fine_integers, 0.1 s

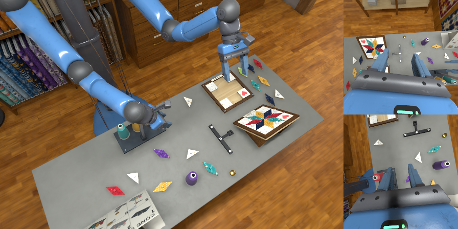R 687 87 1179, 1 54 -84, 100 -2 0, 40. L 750 367 1374, 59 -6 -81, -24 -97 -10, 63. Base. Camera 1042 -123 2005, -39 27 -88, 54 84 1
68677,8734,117920,-19216,-18781,-5674,4040,74958,36686,137378,-29424,3996,-9712,6304,0,0,0

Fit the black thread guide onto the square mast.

68684,8709,117913,-19211,-18795,-5669,4040,74958,36649,137386,-29421,3997,-9709,6304,102,258,3
